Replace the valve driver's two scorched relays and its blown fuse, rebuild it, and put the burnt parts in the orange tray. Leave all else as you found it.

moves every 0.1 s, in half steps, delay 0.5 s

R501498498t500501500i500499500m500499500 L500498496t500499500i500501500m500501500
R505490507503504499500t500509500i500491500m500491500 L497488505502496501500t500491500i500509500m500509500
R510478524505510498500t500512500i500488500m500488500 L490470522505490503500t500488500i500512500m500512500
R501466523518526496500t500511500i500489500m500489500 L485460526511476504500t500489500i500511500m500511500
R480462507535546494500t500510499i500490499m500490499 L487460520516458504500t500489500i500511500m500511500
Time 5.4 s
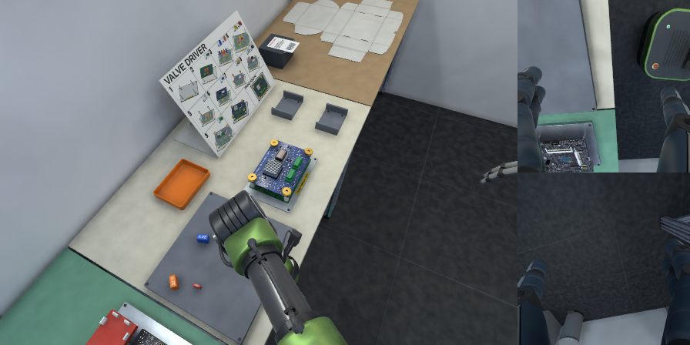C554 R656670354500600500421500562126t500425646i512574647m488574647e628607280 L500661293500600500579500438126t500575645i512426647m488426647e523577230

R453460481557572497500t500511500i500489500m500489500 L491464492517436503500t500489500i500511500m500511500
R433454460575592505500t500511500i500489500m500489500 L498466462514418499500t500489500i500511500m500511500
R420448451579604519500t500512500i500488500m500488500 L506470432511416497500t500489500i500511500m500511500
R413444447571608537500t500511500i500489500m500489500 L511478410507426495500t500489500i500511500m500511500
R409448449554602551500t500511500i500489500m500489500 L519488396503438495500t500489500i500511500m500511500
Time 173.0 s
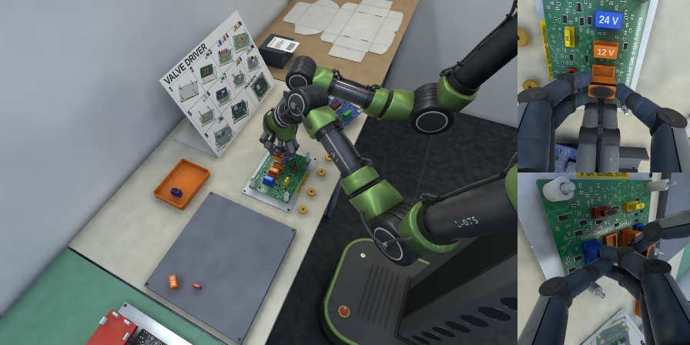C554 R510679401470576443465435432000t500501641i512505646m488505646e602636396 L505672392500600500412500547022t500519645i512479647m488480646e564636312

R554476535 L344504427499494502500
R547482531t500502499i500494497m500494497 L333506446501494503500
R532488520 L328510472501494503500
Rt500497502i500498499m500498499 L327512497501494503500
Rt500496502i500499500m500499500 L332514521499494502500
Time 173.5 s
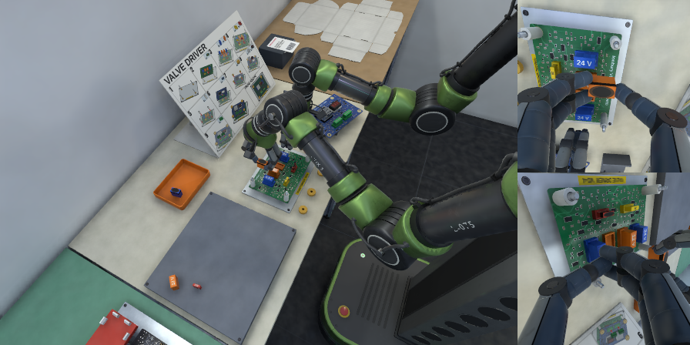C554 R513674404470577443465436432000t500500642i512504646m488504646e604637396 L490670382501600500411501545022t500519645i512479647m488480646e560636310

Rt500496502 L342514533499494502500
Rt500496502i500499500m500499500 L369510534
Ri500500499 L402506528501496503500
Rm500500499 L442502518
Rt500496501
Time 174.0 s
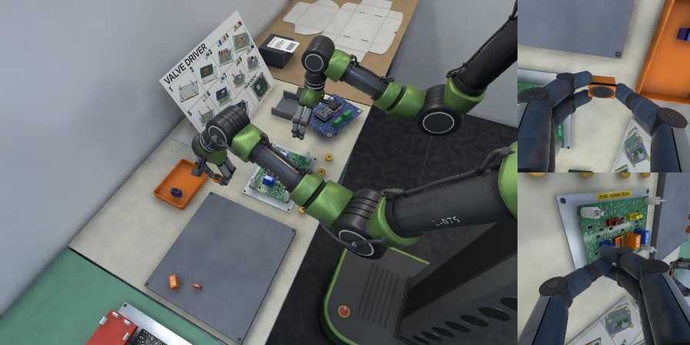C554 R522671410470577443465436432000t500501642i512504646m488504646e609638396 L458672373501600500409501541022t500519645i512479647m488480646e542630315

hold
Ri500499500
hold
hold
hold
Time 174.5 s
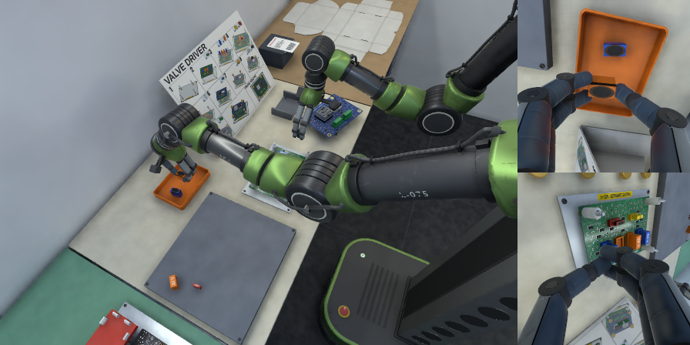C554 R522671410470577443464436432000t500499643i512504646m488504647e609638396 L432674378501600499408501538022t500519645i512479647m488480646e522613325

hold
Ri500501500
L505498498
Rt500496501
hold
hold
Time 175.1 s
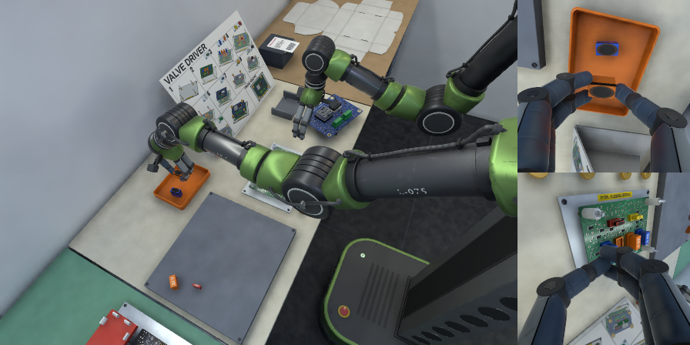C554 R522671410470577443465436432000t500499642i512504646m488504646e609638396 L431674379500600500408500538022t500519645i512479647m488480646e521612325

Rm500501500
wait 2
Rt500496502 L503518499
L502538497501500498500
L502556497
L502558497
L503548499
L503534499
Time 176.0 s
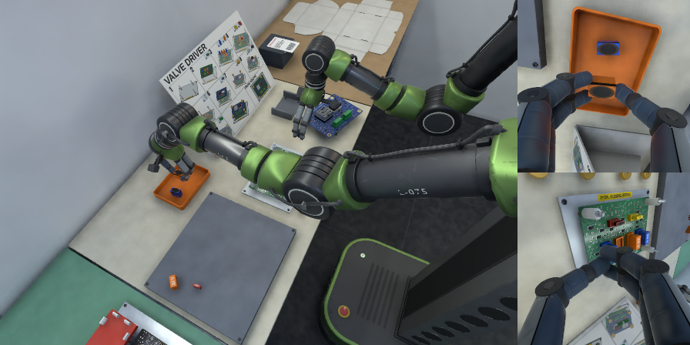C554 R522671410470577443465436432000t500498642i512504646m488504646e609638396 L431674379500600500408500538022t500519645i512479647m488480646e521612325

L503518499
Ri500502500
hold
hold
Rm500502501 Lt500491497i500510497m500508497
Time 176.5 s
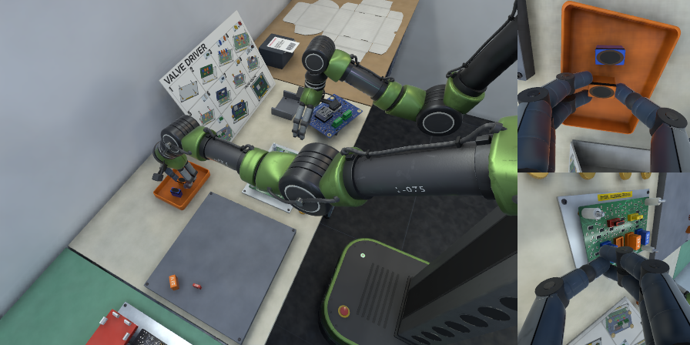C554 R522671410470577443465436432000t500498642i512504646m488504646e609638396 L431684378501600500408501538022t500519645i512479647m488480646e519610326

Lt500497499i500503499m500503499
Rt500495501 Lt500501500i500499500m500499500
Rm500501500 Lt500502500i500498500m500498500
Rt500498500 Lt500503500i500497500m500496500
Rt500510495i500491496m500491495 Lt500504500i500496500m500495500
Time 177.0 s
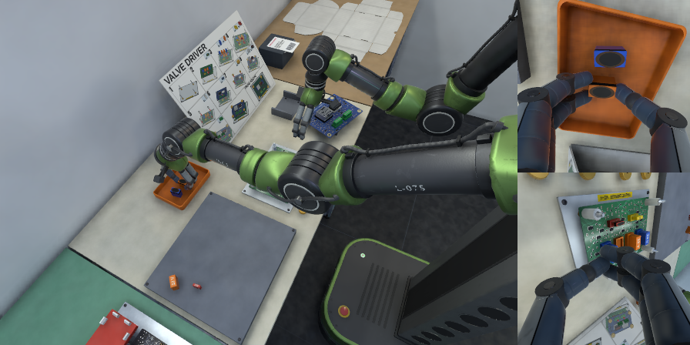C554 R522671410470577443465436432000t500498642i512505646m488504646e609638396 L431686378501600500408501538022t500519645i512480647m488480646e519610326

Rt500521488i500482490m500482490 Lt500508500i500493500m500493500
Rt500526484i500478488m500478488 Lt500506500i500495500m500496500
Rt500518490i500485492m500485492 Li500497500
Rt500509495i500491496m500491496
Rt500502499i500497499m500497499
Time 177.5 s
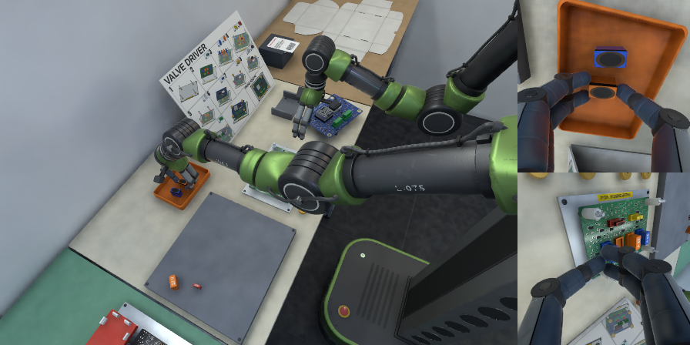C554 R522671410470577443465436432000t500493643i512506646m488506646e609638396 L432686378501600500408501538028t500522645i512477647m488477646e519610326

Rt500497502i500501501m500502501
Rt500493503i500504502m500504502 L501494498
Rm500504502 L503474499
Ri500503501 L502452497500498500500
L504430481500488500500
L506422460500474500500
L508434424500452500500
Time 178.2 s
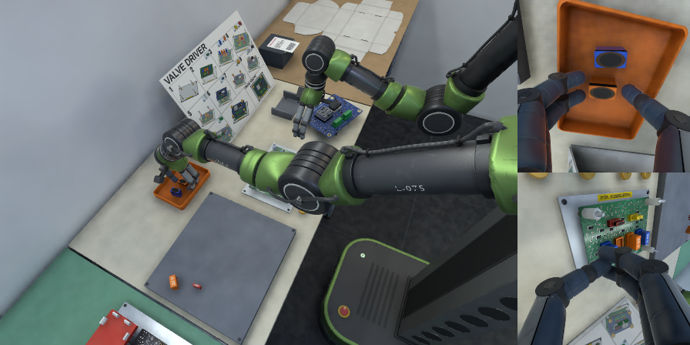C554 R522671410470577443465436432000t500499641i512503645m488503645e609638396 L432686378501600500408501538039t500529645i512472647m488472646e519610326

Rt500510495i500491496m500491496 L511452394500430500500
Rt500521488i500482491m500482490 L512470372500410500500
Rt500525483i500478487m500478487 L514482361500398500500
Rt500517489i500485491m500485491 L513490358498386499500
Rt500509495i500491495m500491495 L512496356498380499500
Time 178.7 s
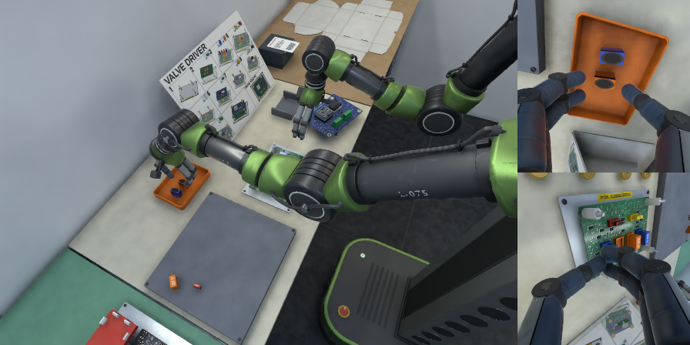C554 R522671410470577443465436432000t500494643i512506647m488506647e609638396 L432676375501600500405500531039t500529645i512472647m488472646e521613324

Rt500502499i500497499m500497499 L511500357497374501500
Rt500496502i500502501m500501501 L512504356497370501500
Rt500493503i500504502m500504502 L512506356497368501500
Rt500494503i500504502 L512506356497368498500
L511506357497372498500
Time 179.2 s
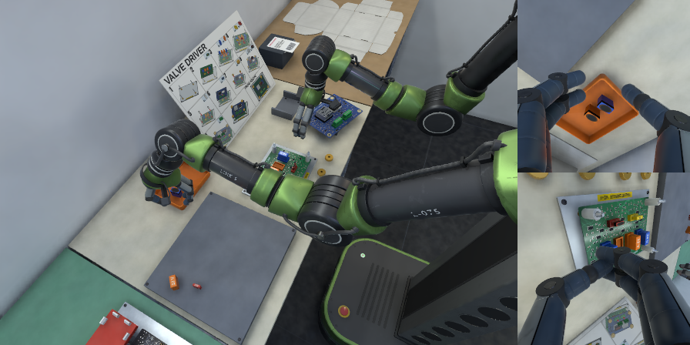C554 R522671410470577443465436432000t500501639i512500644m488501644e609638396 L434671351500600502405501469039t500529645i512472647m488472646e527621316

L511504362497376498500
Rm500502501 L511504382498394499500
L509502406498416499500
Rt500510495i500491496m500492496 L507500442498448499500
Rt500521488i500482490m500482490
